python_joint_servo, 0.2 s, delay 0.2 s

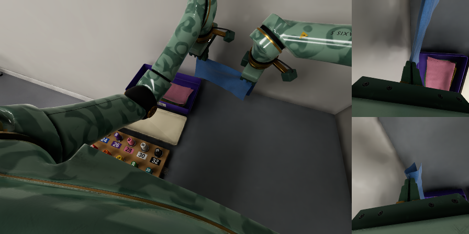R joints 103 13 -110 83 -131 83 -25, 588 -65 197, 41 -10 -91, -88 21 -42, 2. L joints 54 -4 -14 77 144 124 50, 636 120 197, 40 -9 -91, -89 22 -41, 2. Torso joints 357. Base. Camera 123 25 578, 48 20 -86, 39 -92 0
right.servo_j([1.806, 0.233, -1.923, 1.452, -2.282, 1.456, -0.436])
right.gripper.move(0.002)
left.servo_j([0.940, -0.075, -0.238, 1.341, 2.506, 2.169, 0.865])
left.gripper.move(0.002)
torso.move(0.357)
base.move(0.000, 0.000, 0.000)

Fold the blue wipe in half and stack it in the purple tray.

right.servo_j([1.808, 0.236, -1.925, 1.458, -2.285, 1.458, -0.432])
right.gripper.move(0.001)
left.servo_j([0.938, -0.075, -0.239, 1.346, 2.505, 2.171, 0.865])
left.gripper.move(0.000)
base.move(-0.021, 0.057, 0.193)
